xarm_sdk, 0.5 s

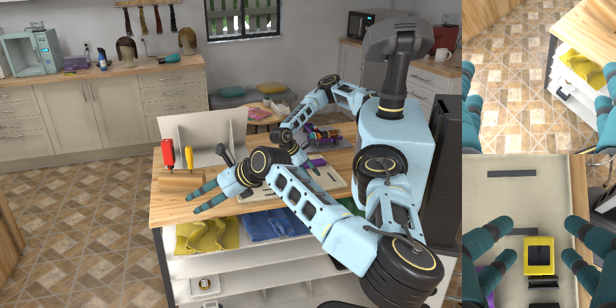R 278 -287 71, -52 -27 -81, -47 88 0, 45, tips 19 -31 131, 19 31 131, -19 31 131, -19 -31 131. L 463 277 315, 75 -25 -61, -32 -95 0, 112, tips 19 66 131, 19 -66 131, -19 -66 131, -19 66 131. Base. Camera 150 930 793, 32 -83 -46, -94 -33 -6
right.set_servo_cartesian([278.5, -286.9, 71.0, 179.7, -35.8, -151.7])
right.set_gripper_position(343)
right.move_thumb(18.6, -30.7, 131.1)
right.move_index(18.6, 30.6, 130.8)
right.move_middle(-18.6, 30.6, 131.5)
right.move_ring(-18.6, -30.8, 131.4)
left.set_servo_cartesian([463.1, 277.0, 315.5, 179.9, -52.6, -18.4])
left.set_gripper_position(850)
left.move_thumb(18.6, 66.0, 131.1)
left.move_index(18.6, -66.1, 131.0)
left.move_middle(-18.6, -66.1, 131.0)
left.move_ring(-18.6, 66.1, 131.0)
base.move(0.0, 0.0, 0.0)

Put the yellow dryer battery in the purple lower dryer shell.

right.set_servo_cartesian([278.6, -287.8, 61.5, 180.2, -36.2, -152.0])
right.move_ring(-18.6, -30.9, 131.4)
left.set_servo_cartesian([462.9, 277.0, 315.5, 179.9, -52.7, -18.4])
left.move_thumb(18.6, 66.1, 131.0)
left.move_ring(-18.6, 66.2, 131.0)
